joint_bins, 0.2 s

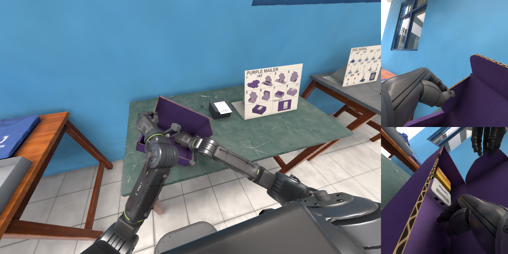R joints 16 34 -42 110 19 -30 9, 520 -61 832, 49 24 -84, 59 61 52, 0, tips 12 38 100, 19 41 105, 3 40 105, -10 43 103, -23 44 92. L joints 17 -1 -44 121 -57 -74 96, 525 17 1040, 87 -29 -40, -47 -75 -47, 0, tips 24 -35 103, 16 -45 106, 7 -44 105, -10 -37 101, -22 -38 91. Torso joints 705. Base. Camera 129 -23 1374, 65 -18 -74, -27 -96 0

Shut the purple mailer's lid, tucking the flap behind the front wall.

127 128 129 127 129 131 128 0 128 128 128 128 128 128 128 128 128 128 128 128 128 128 128 128 127 127 128 127 128 127 0 128 128 128 128 128 128 128 129 127 128 128 128 128 128 128 128 128 128 128
